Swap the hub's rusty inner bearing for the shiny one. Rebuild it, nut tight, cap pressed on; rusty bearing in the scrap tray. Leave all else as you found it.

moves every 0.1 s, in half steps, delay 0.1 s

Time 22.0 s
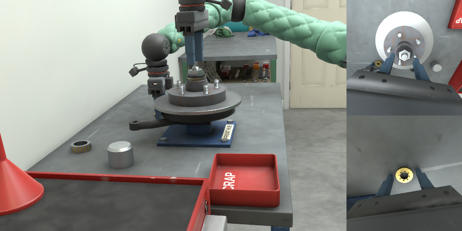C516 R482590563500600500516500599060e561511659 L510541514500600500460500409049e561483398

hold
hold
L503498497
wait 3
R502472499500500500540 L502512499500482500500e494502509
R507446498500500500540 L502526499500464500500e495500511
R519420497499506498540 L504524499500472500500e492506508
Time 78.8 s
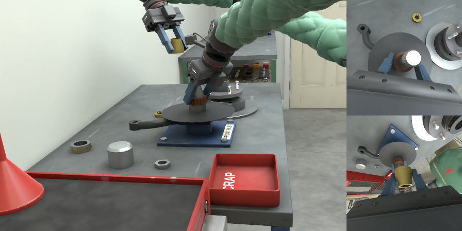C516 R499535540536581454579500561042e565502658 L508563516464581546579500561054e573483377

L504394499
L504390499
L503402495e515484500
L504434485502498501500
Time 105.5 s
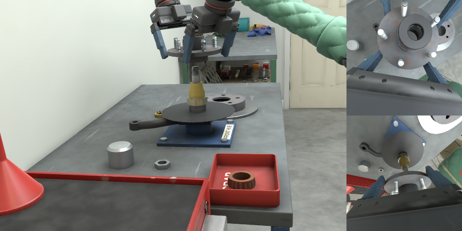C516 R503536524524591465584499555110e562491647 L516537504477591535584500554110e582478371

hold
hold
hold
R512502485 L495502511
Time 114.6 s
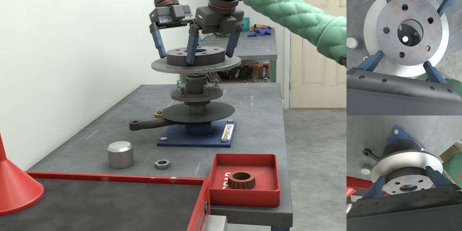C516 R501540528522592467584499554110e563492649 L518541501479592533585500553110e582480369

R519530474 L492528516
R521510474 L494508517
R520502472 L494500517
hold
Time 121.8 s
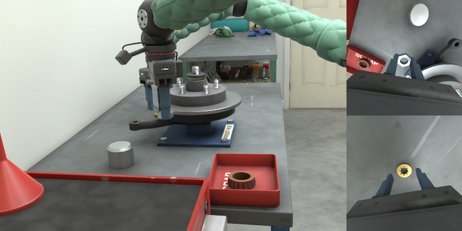C516 R482583563500600500584500555061e563506658 L491559474499600500479500598031e577472385

L540442578500468500500e500458564
L541450581500466500500e500456570
L542452583500466500500e500460572
L542454583502466501500e500464570
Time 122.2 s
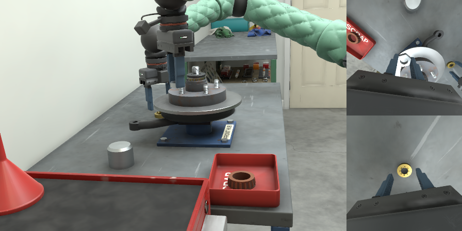C516 R482583563500600500584500555061e563506658 L499547491499600499456500590031e580461398

L542456583502466501500e502466573
L538458576501470498500e501470568
L531468562501476498500
L522486541502482501500
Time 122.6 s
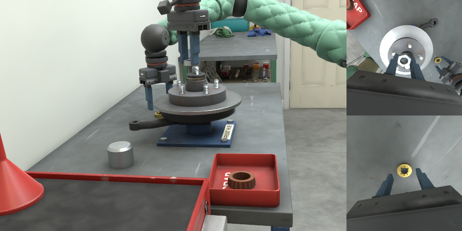C516 R482583563500600500584500555061e563506658 L507538509500600500436500577031e583452412

L515504521502490501500
L508508508500496500500
L504506501500498500500
L502502499
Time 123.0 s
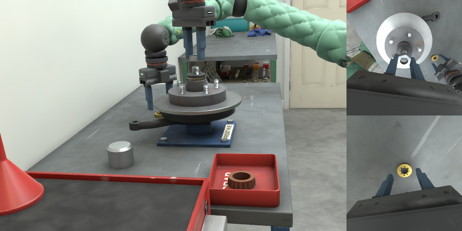C516 R482583563500600500584500555061e563506658 L510539514500600500430500572031e583451414

hold
hold
hold
L501508498
L499520498
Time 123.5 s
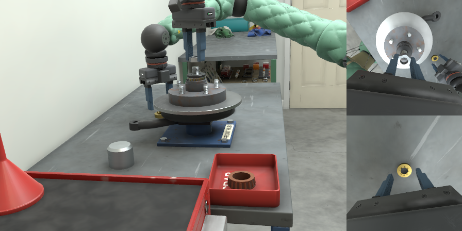C516 R482583563500600500584500555061e563506658 L510539514500600500430500572031e583452414

L501524498
L502524499
L502518499
L502510499500504500500
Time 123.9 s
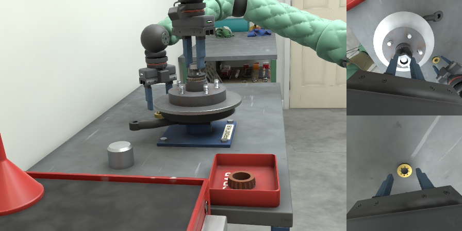C516 R482583563500600500584500555061e563506658 L509545514500600500430500572031e581453415

L502502499500520500500
L502500499500540500500
L502500499500570500500e462542480
L502500499500594500500
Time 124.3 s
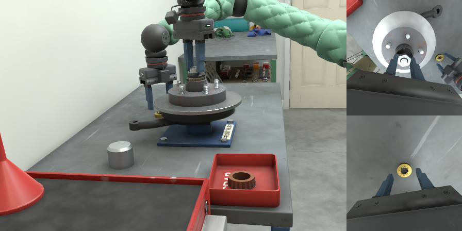C516 R482583563500600500584500555061e563506658 L509546514500600500448500585031e577457411

L502500499500606500500
L502500499500608500500e449566472
L502500499500606500500
L502500499500606500500
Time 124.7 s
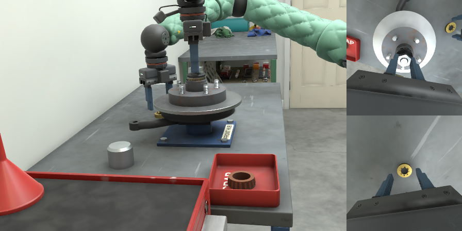C516 R482583563500600500584500555061e563506658 L509546514500600500524500597031e569469403

L503500497500608500500e457562483
L503500497500610500500
L503500497500608500500e462560488
L503500497500608500500
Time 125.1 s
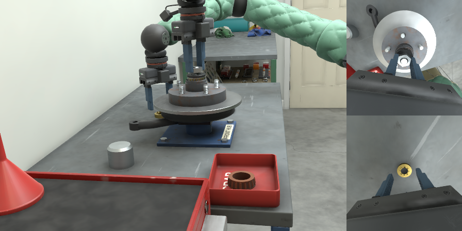C516 R482583563500600500584500555061e563506658 L509546514500600500586500550031e562480399

L501500496500608500500e465560493
L502500494500606500500
L502500494500606500500e468556496
L500500494500606500500
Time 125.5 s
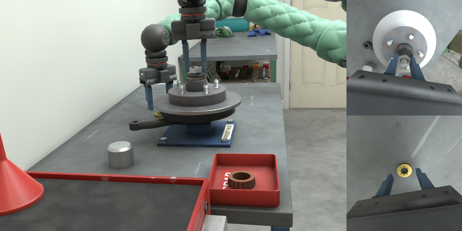C516 R482583563500600500584500555061e563506658 L510546514500600500596500471031e557491396

L499500496500606500500e471552501
L499500496499608502500
L499500496499608502500e475550502
L497500495500606500500
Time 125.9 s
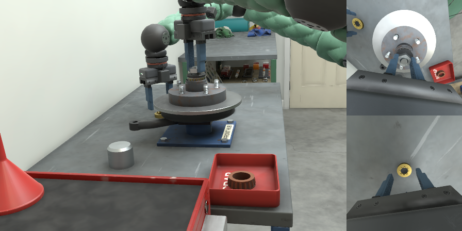C516 R482583563500600500584500555061e563506658 L510546514500600500545500411031e552500395

L497500497499608502500e478548505
L497500497499606502500
L497500497499606502500e480544507
L497500497499600502500
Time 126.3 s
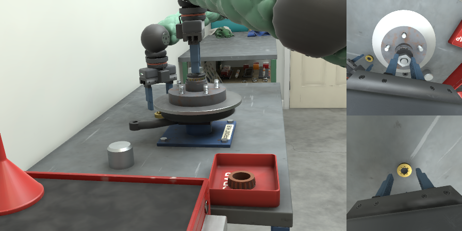C516 R482583563500600500584500555061e563506658 L510546514500600500467500406031e549509395

L499500498499562502500
hold
L498500499
hold
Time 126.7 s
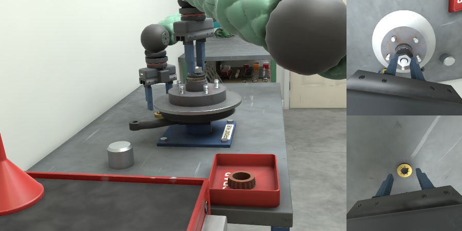C516 R482583563500600500584500555061e563506658 L510546513500600500435500424031e547512395

L498500499501500502518
L498498499
L500496500499494502500
L500496500499454502500e503488505
L504496499502412501500
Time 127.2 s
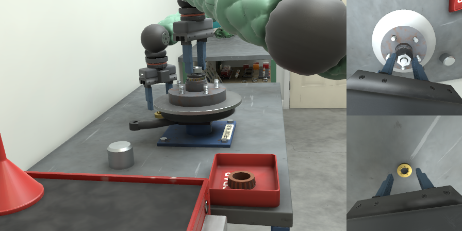C516 R482583563500600500584500555061e563506658 L509546514500600500439500421049e548510396

L505494497502394501500e510470501
L505496497500392500500
L502496499500390500500e511466507
L502498499500392500500
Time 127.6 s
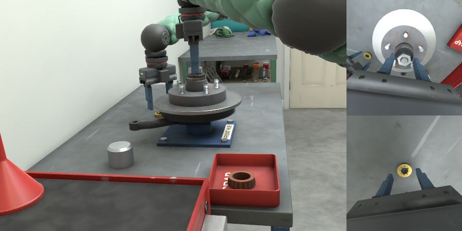C516 R482583563500600500584500555061e563506658 L510546514500600500515500401049e551502395

L501496498500390500500e512466509
L502498499502386501500
L502496499501386502500e516462510
L502496499500384500500
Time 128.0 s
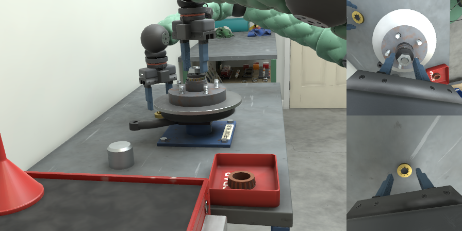C516 R482583563500600500584500555061e563506658 L509546514500600500584500445049e556492396

L502496499500386500500e516460517
L502496499500384500500
L502496499500388500500e520458520
L502496499502386501500
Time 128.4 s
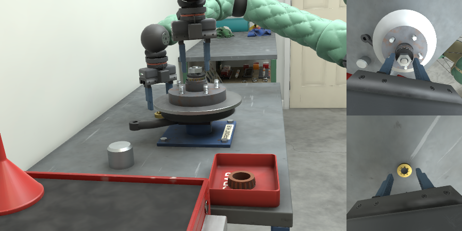C516 R482583563500600500584500555061e563506658 L509546514500600500596500530049e562481399

L502496499501386502500e521456524
L503496497500384500500
L504496499500386500500e524452535
L502498499500386500500
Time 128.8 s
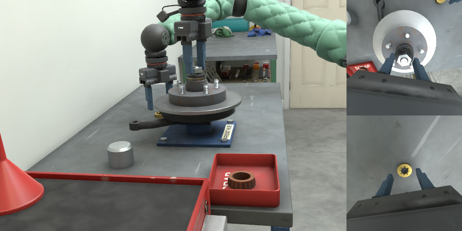C516 R482583563500600500584500555061e563506658 L510546514500600500539500592049e569469404

L502496499500386500500e526452542
L502496499500386500500
L502496499500386500500e530450551
L503498497500388500500
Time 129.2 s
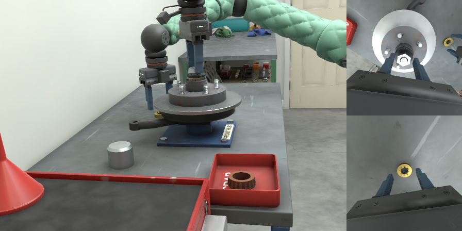C516 R482583563500600500584500555061e563506658 L510546514500600500454500589049e578456412

L503496497500388500500
L502496499500388500460
L501496498499420502460
L502496499499466502460
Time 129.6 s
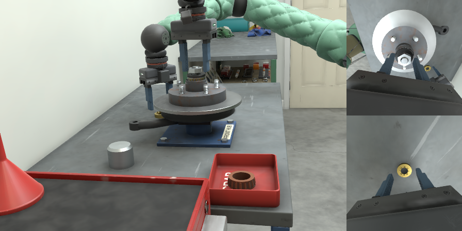C516 R482583563500600500584500555061e563506658 L510546514500600500403500526047e587446423

L503498497500494500463
L503498497500502500500
L503498497500536500500e471524491
L502498499500582500500
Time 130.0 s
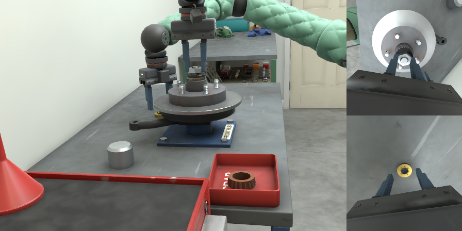C516 R482583563500600500584500555061e563506658 L510546514499600500402500522031e587446422

L502498499500610500500
L502498499500618500500
L502498499500616500500e441568458
L501498498500616500500
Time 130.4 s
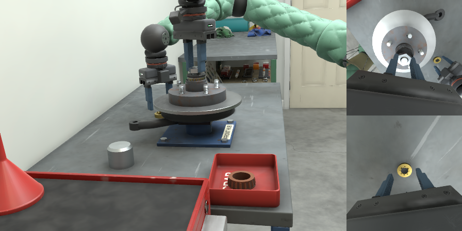C516 R482583563500600500584500555061e563506658 L510546514500600500449500586031e576458410

L501498498500614500500
L501498498500618500500e447570472
L501498498500616500500
L502498501500616500500
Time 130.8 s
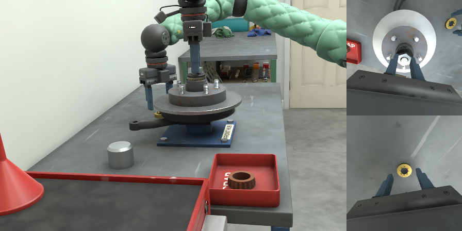C516 R482583563500600500584500555061e563506658 L510546514500600500532500595031e568471402

L502498501500616500500e456566486
L502498501500616500500
L502498501500616500500e461564490
L502498501500614500500
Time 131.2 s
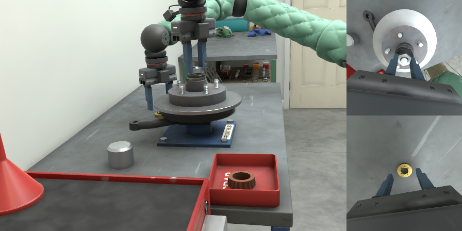C516 R482583563500600500584500555061e563506658 L510546514500600500593500536031e561483398

L502498501500618500500e464560495
L502498501500618500500
L502498501500614500500
L504498501500618500500e469558500
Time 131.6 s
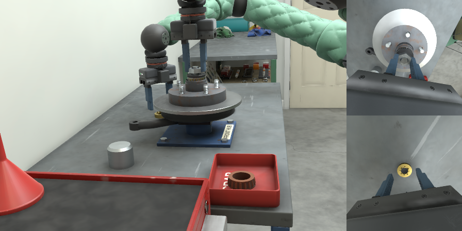C516 R482583563500600500584500555061e563506658 L509546514500600500588500452031e555494396

L504498501500614500500
L504498501500610500500e474552504
L504498499500610500500
L504498499500612500500e476550504
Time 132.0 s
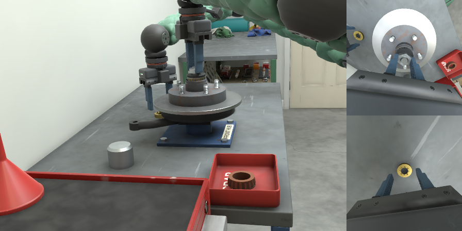C516 R482583563500600500584500555061e563506658 L509546514500600500522500403031e551504395

L504498499500612500500
L504498499500612500500
L504498499500592500518e484538506
L504498499500546500500
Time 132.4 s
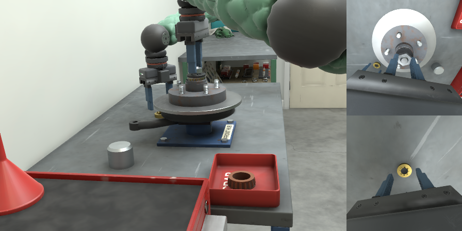C516 R482583563500600500584500555061e563506658 L509546514500600500444500417031e548511395

hold
hold
L501498498500478500500
L501498496500436500500
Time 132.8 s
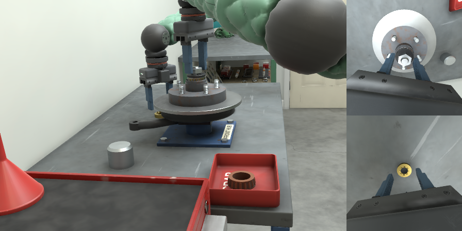C516 R482583563500600500584500555061e563506658 L510546514500600500436500423049e548511395

L503496497500404500500
L502496499502394501500e509470504
L502496499502390501500
L502496499500390500500
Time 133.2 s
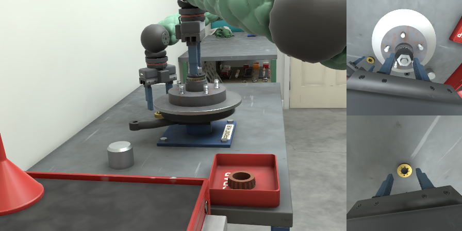C516 R482583563500600500584500555061e563506658 L509547514500600500502500400049e551504395

L502498499500390500500e512466509
L502496499500390500500
L504496499500386500500e514462510
L502496499500384500500
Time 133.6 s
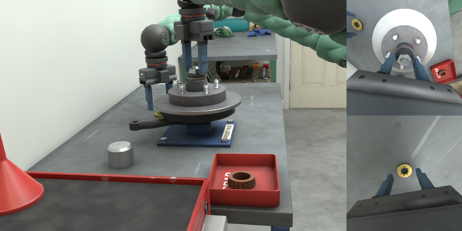C516 R482583563500600500584500555061e563506658 L510547514500600500576500434049e555494396

L502496499502384501500e517460513
L502498499502386501500
L503496497500384500500
L503496497500384500500e519456522
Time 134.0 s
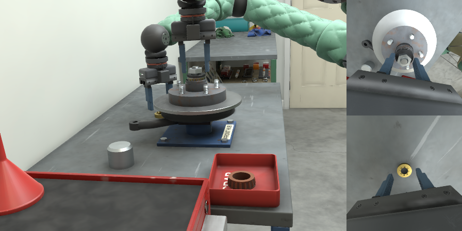C516 R482583563500600500584500555061e563506658 L510547514500600500599500516049e560484398

L502496499499384502500
L502496499499384502500e522452528
L502496499500386500500
L502496499502386501500e524452533
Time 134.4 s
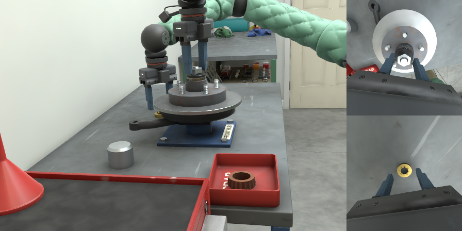C516 R482583563500600500584500555061e563506658 L510547514500600500550500586049e567472402

L502498499502386501500
L502496499500384500500
L502496499500386500500e529450549
L502496499500386500500
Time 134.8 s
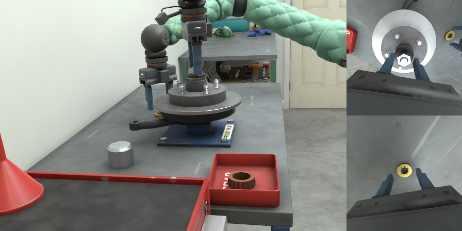C516 R482583563500600500584500555061e563506658 L510547514500600500467500594049e576459410

L502496499500384500500
L503496497500386500500e533454562
L503496497500396500460
L502496499500438500460
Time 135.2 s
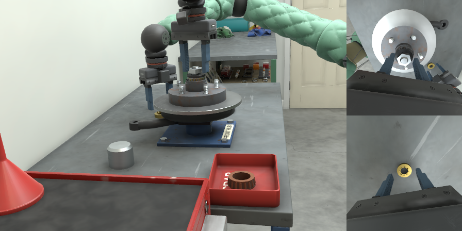C516 R482583563500600500584500555061e563506658 L510547514500600500407500536049e586447421

L501496498500482500460
L501498496500498500466
hold
hold
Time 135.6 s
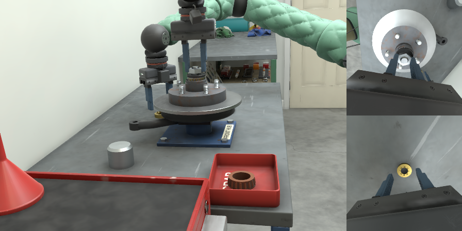C516 R482583563500600500584500555061e563506658 L510546514500600500402500519031e587446423

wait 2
L503498497500550500500
L503498497499598502500
L503498497500616500500
L501498498500618500500e439568455
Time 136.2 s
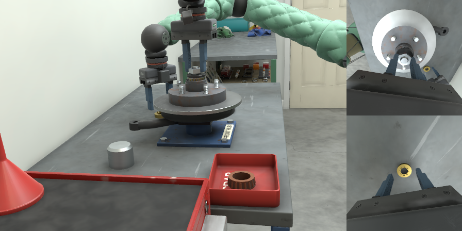C516 R482583563500600500584500555061e563506658 L510546514500600500420500560031e580454414

L501498498500618500500
L501498498500616500500
L501498498500618500500e446572467
L501498498500616500500
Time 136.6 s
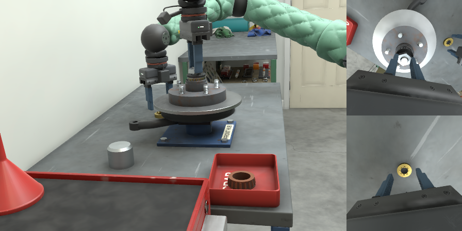C516 R482583563500600500584500555061e563506658 L510546514500600500495500600031e571467405

L500498500500618500500e452568479
L500498500500618500500
L500498500500618500500e456566485
L500498500500618500500
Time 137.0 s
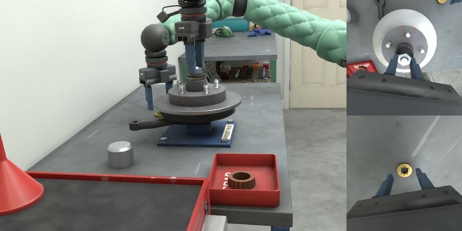C516 R482583563500600500584500555061e563506658 L510546514500600500574500568031e563479399

L502498501500616500500e461564492
L502498501502618501500
L502498501502614501500e466560495
L502498501500616500500
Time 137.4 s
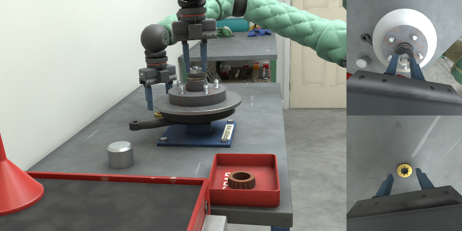C516 R482583563500600500584500555061e563506658 L510546513500600500599500487031e557490396

L504498501500616500500e469558500
L504498501500616500500
L504498501500614500500e472554503
L504498501500612500500
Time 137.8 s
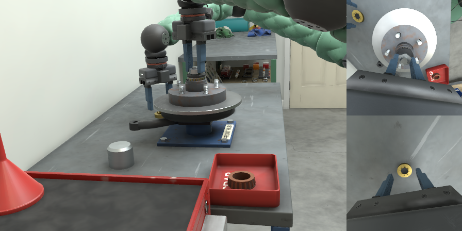C516 R482583563500600500584500555061e563506658 L509547514500600500554500416031e552500395

L504498499500610500500e476550504
L504498499500612500500
L504498499500610500500e478550507
L504498499500610500518
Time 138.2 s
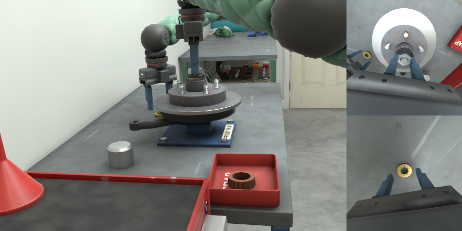C516 R482583563500600500584500555061e563506658 L509547514500600500475500403031e549509395

L504498499500580500500
L505498497500534500500
L503498497
L502498499500500500500
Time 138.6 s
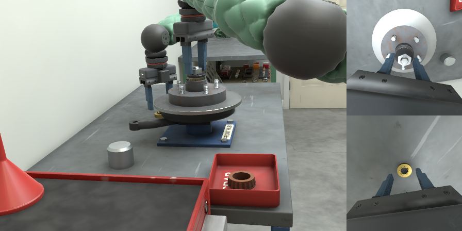C516 R482583563500600500584500555061e563506658 L510547514500600500434500425049e547513395

L502498499500466500500e500492506
L501496498500422500500
L502494499500398500500e509470504
L502496499500390500500
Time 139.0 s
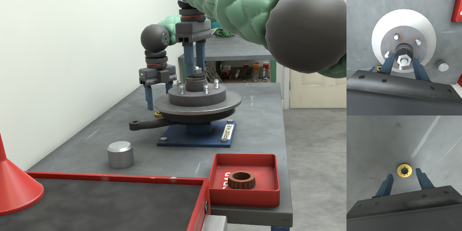C516 R482583563500600500584500555061e563506658 L509547514500600500468500405049e549508395

L502496499500392500500
L502498499502392501500e511470505
L502498499502392501500
L503496497500386500500e514462510
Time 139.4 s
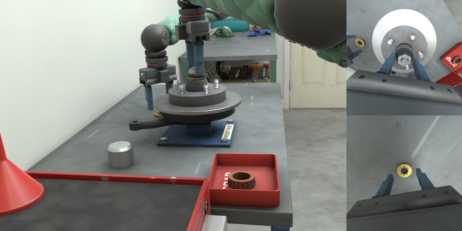C516 R482583563500600500584500555061e563506658 L510547514500600500548500412049e553500395

L502496499500386500500
L502496499499386502500
L502498499500388500500e515462514
L502496499502386501500
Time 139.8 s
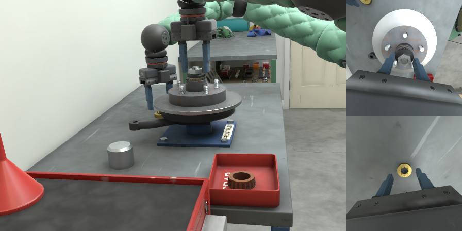C516 R482583563500600500584500555061e563506658 L510547514500600500598500479049e557489397

L502496499502386501500e518458517
L503496497500384500500
L503496497500384500500
L502498499500386500500e520456526
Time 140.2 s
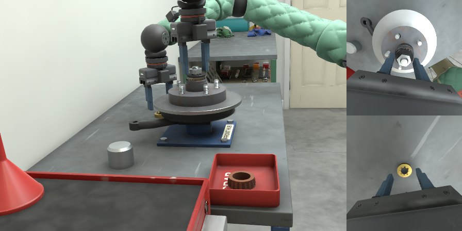C516 R482583563500600500584500555061e563506658 L510547514500600500578500562049e563478399

L502496499500386500500
L502494499499386502500e526450536
L502496499499384502500
L502496499500384500500e528450542
